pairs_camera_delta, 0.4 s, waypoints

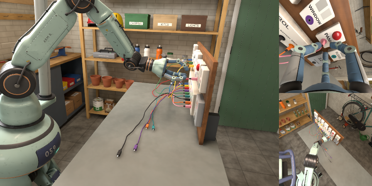R 207 -90 865, 95 26 -14, -10 -16 -98, 27, tips 0 -21 147, 19 11 147, -19 11 147. Base. Camera 477, 3 -93 -36

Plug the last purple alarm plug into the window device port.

position x=-59 y=-14 z=-26 rotation rx=+2.9 ry=+9.6 rz=+6.1 grip=-2 thumb thumb_x=+0 thumb_y=+0 thumb_z=+0 index index_x=-1 index_y=+0 index_z=+0 middle middle_x=+1 middle_y=+0 middle_z=+0
